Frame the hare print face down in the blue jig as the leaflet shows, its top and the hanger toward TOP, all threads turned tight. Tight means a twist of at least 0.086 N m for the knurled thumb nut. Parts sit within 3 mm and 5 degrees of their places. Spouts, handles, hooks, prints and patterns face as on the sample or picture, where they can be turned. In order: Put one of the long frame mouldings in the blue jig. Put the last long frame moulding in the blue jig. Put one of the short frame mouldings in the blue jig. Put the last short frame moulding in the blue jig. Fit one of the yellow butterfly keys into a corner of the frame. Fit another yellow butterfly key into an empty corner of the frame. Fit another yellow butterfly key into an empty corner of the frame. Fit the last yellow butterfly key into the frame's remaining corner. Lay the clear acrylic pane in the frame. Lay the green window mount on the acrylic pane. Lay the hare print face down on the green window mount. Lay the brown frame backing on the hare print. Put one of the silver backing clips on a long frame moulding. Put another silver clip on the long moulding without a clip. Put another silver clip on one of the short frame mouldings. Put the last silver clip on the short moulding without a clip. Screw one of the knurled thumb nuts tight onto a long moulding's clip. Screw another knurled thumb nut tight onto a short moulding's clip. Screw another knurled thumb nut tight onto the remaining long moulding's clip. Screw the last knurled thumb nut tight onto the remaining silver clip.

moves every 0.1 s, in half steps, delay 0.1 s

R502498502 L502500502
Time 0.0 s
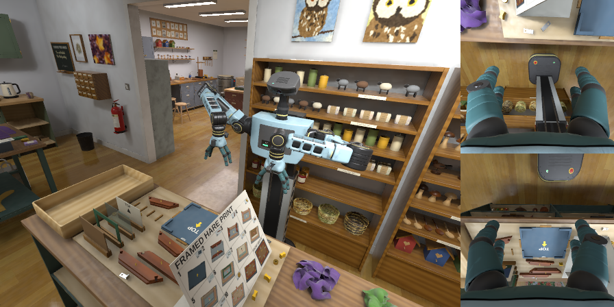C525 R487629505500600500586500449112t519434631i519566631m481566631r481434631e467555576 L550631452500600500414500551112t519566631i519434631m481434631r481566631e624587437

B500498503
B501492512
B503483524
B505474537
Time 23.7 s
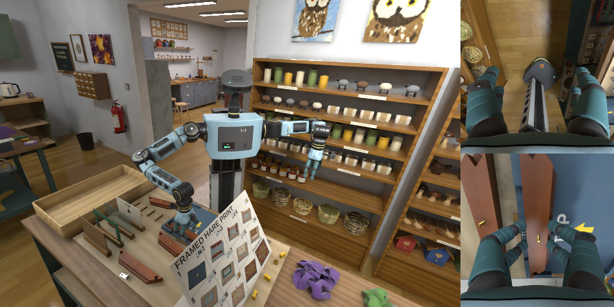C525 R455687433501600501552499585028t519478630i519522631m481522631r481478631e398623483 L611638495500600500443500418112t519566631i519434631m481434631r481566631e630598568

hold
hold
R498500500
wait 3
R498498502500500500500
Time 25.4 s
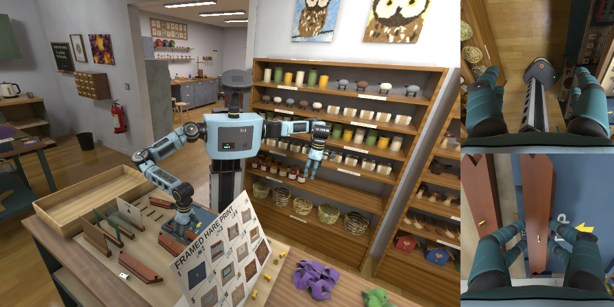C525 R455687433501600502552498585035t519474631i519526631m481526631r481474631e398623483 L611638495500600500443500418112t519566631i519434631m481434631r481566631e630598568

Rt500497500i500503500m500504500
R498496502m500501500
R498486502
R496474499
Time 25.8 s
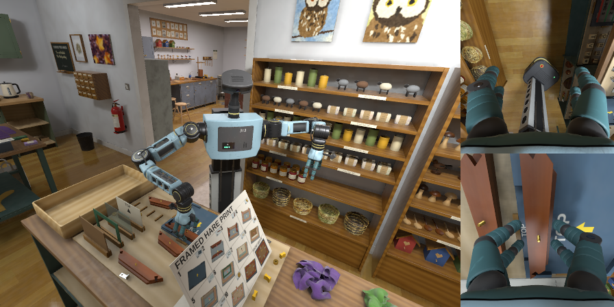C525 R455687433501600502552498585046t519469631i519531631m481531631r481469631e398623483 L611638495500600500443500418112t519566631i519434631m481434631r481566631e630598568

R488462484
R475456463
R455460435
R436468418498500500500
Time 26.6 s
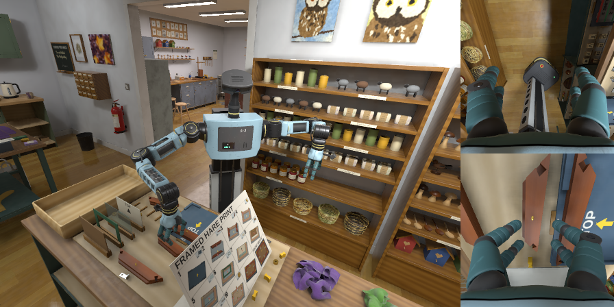C525 R443677417501600501552498585046t519469631i519531631m481531631r481469631e399620479 L611638495500600500443500418112t519566631i519434631m481434631r481566631e630598568

R404492414
R402496418
R407502428496500503500
R417508439
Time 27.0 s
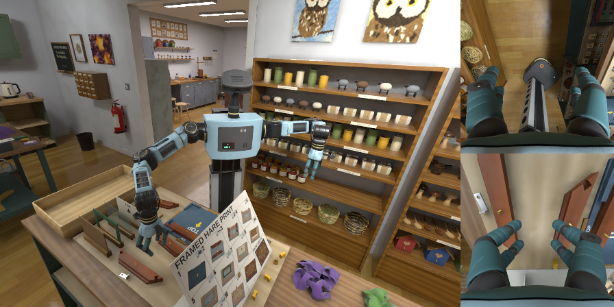C525 R428675402501600502552498586046t519469631i519531631m481531631r481469631e404619474 L611638495500600500443500418112t519566631i519434631m481434631r481566631e630598568

R435512454
R456512470
R474508483
hold
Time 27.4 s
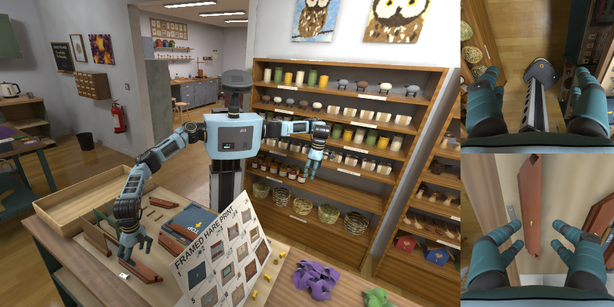C525 R416677393501600501551499586046t519469631i519531631m481531631r481469631e409618469 L611638495500600500443500418112t519566631i519434631m481434631r481566631e630598568

hold
hold
R500502502
R500512502
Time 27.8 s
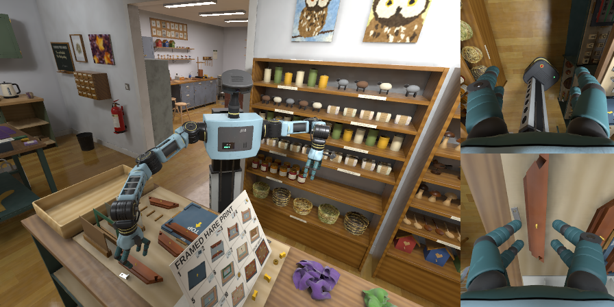C525 R414678392500600500551500586046t519469631i519531631m481531631r481469631e410618468 L611638495500600500443500418112t519566631i519434631m481434631r481566631e630598568

R502526502
R500542502498500502500
R501552504
R501550504
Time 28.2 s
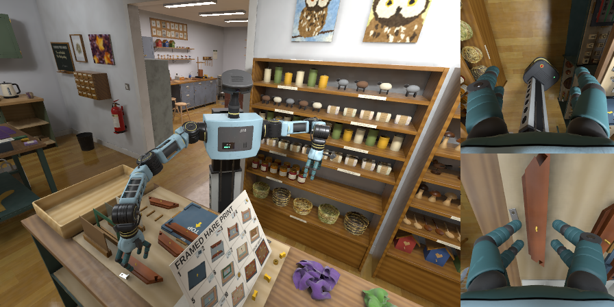C525 R415682392500600500551500586046t519469631i519531631m481531631r481469631e411620468 L611638495500600500443500418112t519566631i519434631m481434631r481566631e630598568

R501540504
R500524502
hold
hold
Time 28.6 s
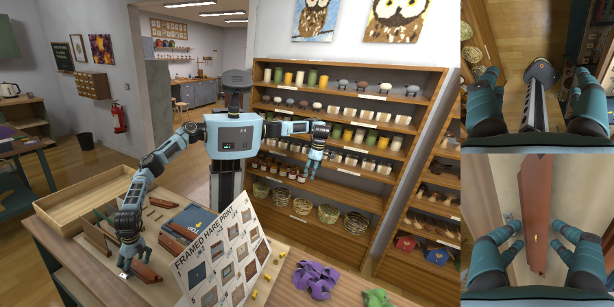C525 R415689392499600500552501586046t519469631i519531631m481531631r481469631e412622468 L611638495500600500443500418112t519566631i519434631m481434631r481566631e630598568

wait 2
Rt500504500i500495500m500495500r500505500
hold
Rt500505500i500495500m500495500r500505500
Rt500504500i500495500m500495500r500505500
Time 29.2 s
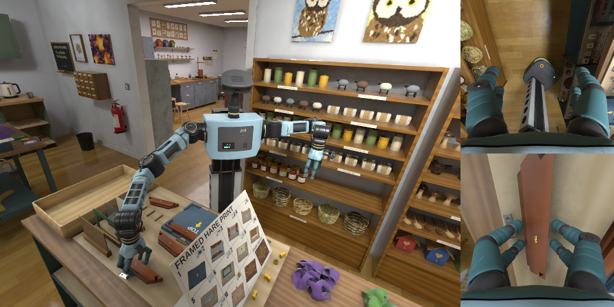C525 R415689392499600500552501586042t519471631i519529631m481529631r481471631e412622468 L611638495500600500443500418112t519566631i519434631m481434631r481566631e630598568

Rt500504500i500495500m500495500r500505500
Rt500504500i500495500m500495500r500505500
Rt500504500i500501500m500500499r500505500
Rt499500500m500501500r500505500
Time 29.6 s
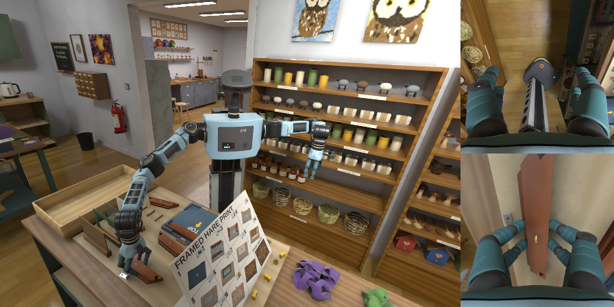C525 R415689392499600499551501586032t519476631i519524631m481524632r481476631e412622468 L611638495500600500443500418112t519566631i519434631m481434631r481566631e630598568

Rt500503499i500493498m500493498r500505498
Rt500509497i500481494m500481494r500514495
Rt500515495i500474491m500473491r500523491
Rt500516494i500474489m500473489r500526489
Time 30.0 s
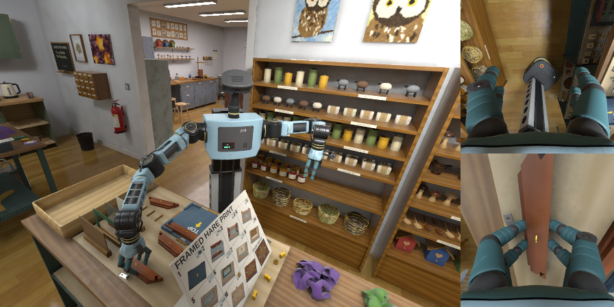C525 R415689392499600499552501586030t519478630i519523631m481524631r481478631e412622468 L611638495500600500443500418112t519566631i519434631m481434631r481566631e630598568

R500490502t500516494i500475490m500474490
R502476502
R517460510
R545450522
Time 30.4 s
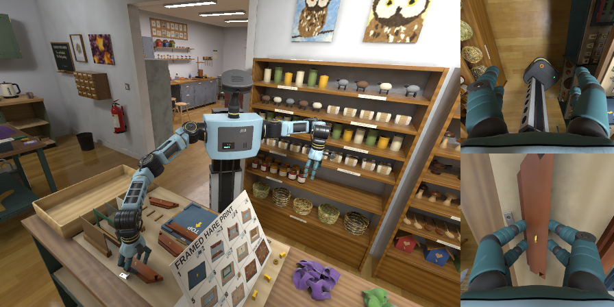C525 R415687392499600499552501586028t519478630i519522631m481522631r481478631e412622468 L611638495500600500443500418112t519566631i519434631m481434631r481566631e630598568

R576448540
R595452558
R603458573
R601466587502500498500
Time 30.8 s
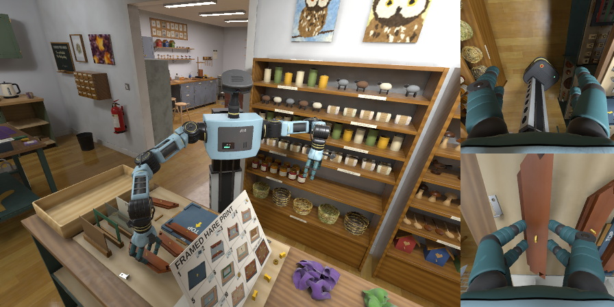C525 R426679398498600499552502586028t519478630i519522631m481522631r481478631e407621472 L611638495500600500443500418112t519566631i519434631m481434631r481566631e630598568

R598472598
R593478604
R589484609
R586490613
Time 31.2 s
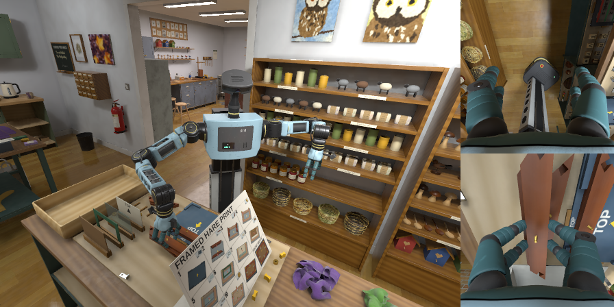C525 R442675413499600499552502586028t519478630i519522631m481522631r481478631e401620477 L611638495500600500443500418112t519566631i519434631m481434631r481566631e630598568

R580494616502502498500
R579496619
R575500621
R573502621
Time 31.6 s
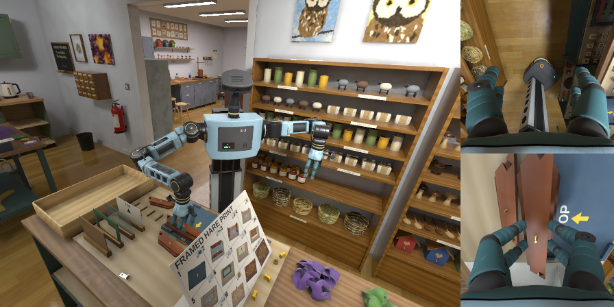C525 R456674432499600498552502585028t519478630i519522631m481522631r481478631e398620481 L611638495500600500443500418112t519566631i519434631m481434631r481566631e630598568

R571506622
R569510622
R566514618
R561516611
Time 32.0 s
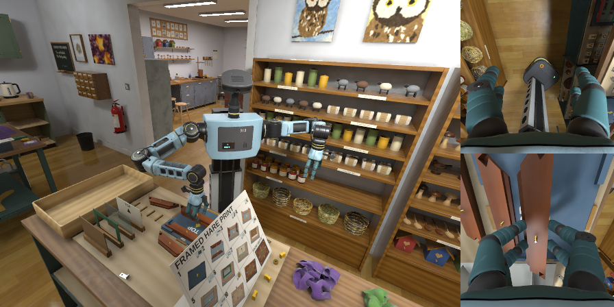C525 R467675451499600499552502585028t519478630i519522631m481522631r481478631e397622483 L611638495500600500443500418112t519566631i519434631m481434631r481566631e630598568

R551514594
R540512571
R527510547
R513506524
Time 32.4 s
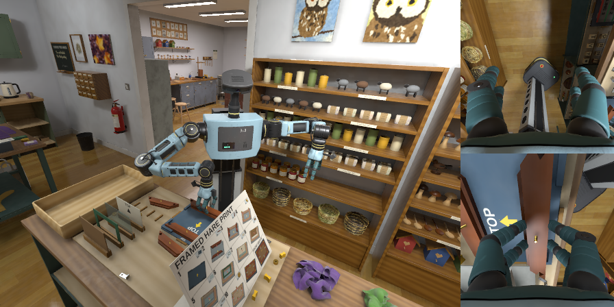C525 R476678466499600499552501585028t519478630i519522631m481522631r481478631e401628482 L611638495500600500443500418112t519566631i519434631m481434631r481566631e630598568

hold
hold
hold
R498512502500502500500
R496524501498502500500
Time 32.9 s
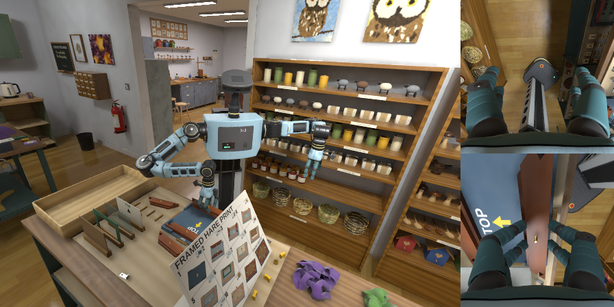C525 R477678468500600499552501585028t519478630i519522631m481522631r481478631e402630482 L611638495500600500443500418112t519566631i519434631m481434631r481566631e630598568

R496534503
R496534501496502501500
R498530502
R498526502
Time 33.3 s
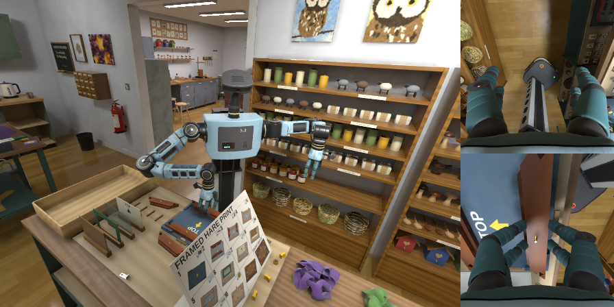C525 R477683468499600499553502585028t519478630i519522631m481522631r481478631e402631483 L611638495500600500443500418112t519566631i519434631m481434631r481566631e630598568

R499520504
R501516504
hold
hold
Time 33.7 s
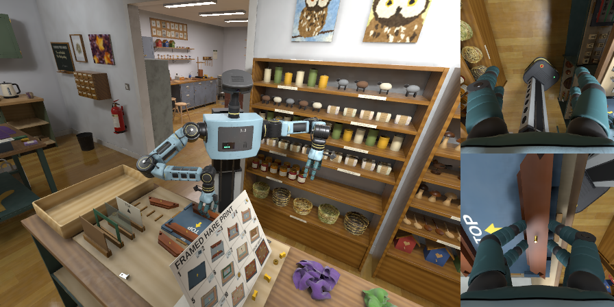C525 R477687468499600498554502584028t519478630i519522631m481522631r481478631e402632484 L611638495500600500443500418112t519566631i519434631m481434631r481566631e630598568

hold
R498500500
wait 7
Ri500476491m500476490r500524490
Rt500508498i500488497m500488497r500512497
Rt500499500i500501500m500501500r500499500
Rt500497500i500502500m500502500r500497500
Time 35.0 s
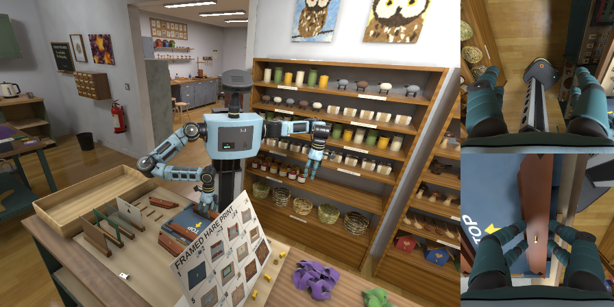C525 R477687468499600498554502584029t519478630i519522631m481523631r481478631e402632484 L611638495500600500443500418112t519566631i519434631m481434631r481566631e630598568

Rt500496500i500504500m500504500r500496500
hold
hold
Rr500498500
Rr500499500
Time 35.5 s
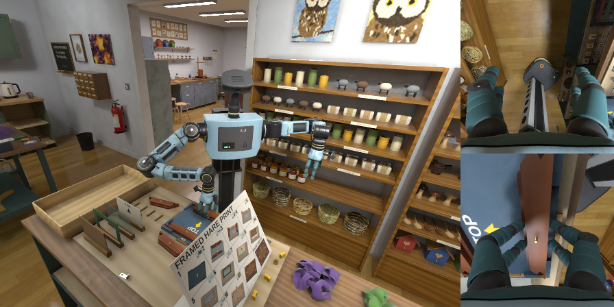C525 R477687468499600498554502584037t519473630i519527631m481527631r481474631e402632484 L611638495500600500443500418112t519566631i519434631m481434631r481566631e630598568

R498490502
R498476502
R495460497500486500500m500501500r500499500
R488452485500466500500t500499500i500501500
R478452475500444502500t500499501
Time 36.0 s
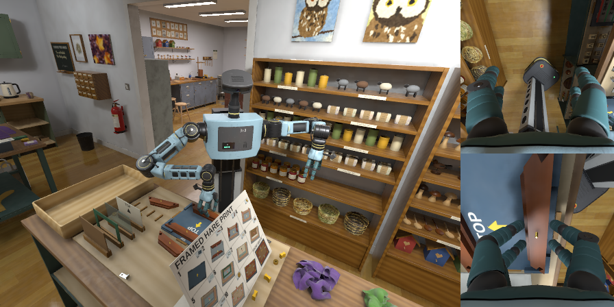C525 R477683467499600498551502586038t519473630i519527631m481527631r481473631e402631483 L611638495500600500443500418112t519566631i519434631m481434631r481566631e630598568

R471458466498428502500t500498501m500501500r500499500
R466466460498418502500i500501500
R464474456498414500500
R461478453500412500500
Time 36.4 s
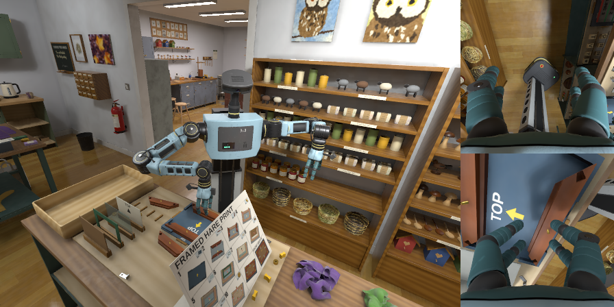C525 R472676462499600497513503599040t519472631i519528631m481528631r481472631e399625482 L611638495500600500443500418112t519566631i519434631m481434631r481566631e630598568

R461482453500412500500
R461486453500410502500
R461490453498410502500
R461492451498410502500
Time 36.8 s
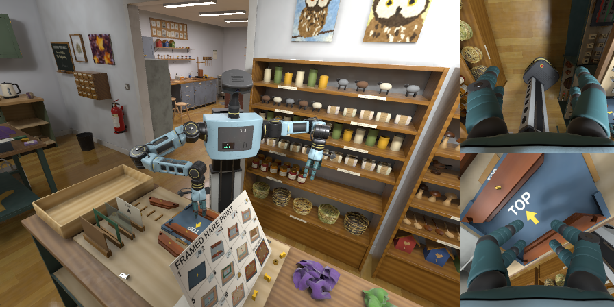C525 R466674454501600498464502593041t519471631i519528631m481528631r481472631e395619484 L611638495500600500443500418112t519566631i519434631m481434631r481566631e630598568

R461494451498412500500
R461496451498412500500
R461500451498412500500
R461500451498410502500
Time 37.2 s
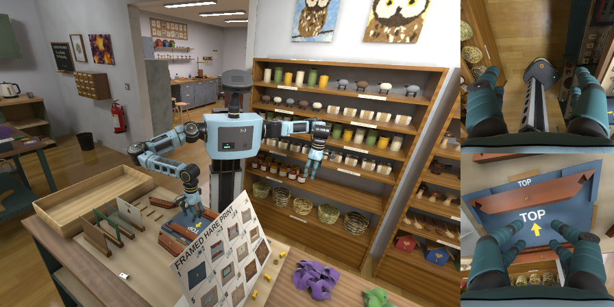C525 R460673445502600498423503564041t519471631i519528631m481528631r481472631e393615485 L611638495500600500443500418112t519566631i519434631m481434631r481566631e630598568

R461502451498410502500
R461504451498410502500
R461506451500412502500
R461508453498412502500
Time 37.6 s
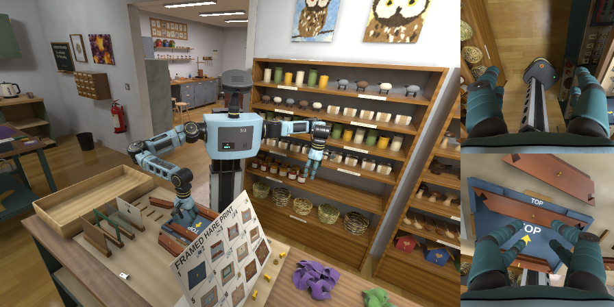C525 R454673437502600499402502519041t519471631i519528631m481528631r481472631e393614485 L611638495500600500443500418112t519566631i519434631m481434631r481566631e630598568

R461508453498412502500
R461510453498410502500
R461510453500410502500
R463512453501412504500
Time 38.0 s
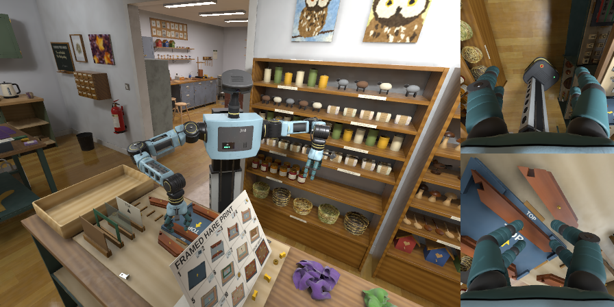C525 R447675429501600499405501469041t519471631i519528631m481528631r481472631e393614484 L611638495500600500443500418112t519566631i519434631m481434631r481566631e630598568

R464512454499414504500
R468510460498426502500
R474508471498442502500
R483504482500462500500
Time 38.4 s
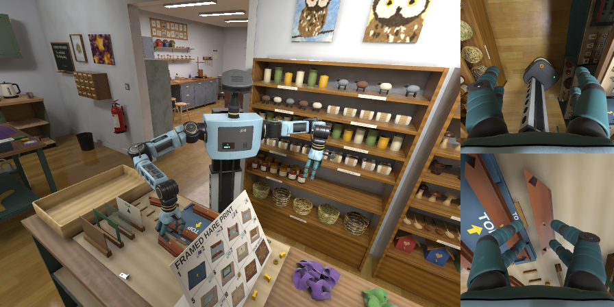C525 R442677421500600500429500430041t519471631i519528631m481528631r481472631e395615482 L611638495500600500443500418112t519566631i519434631m481434631r481566631e630598568

R491502491
R497500496498492500500
hold
hold
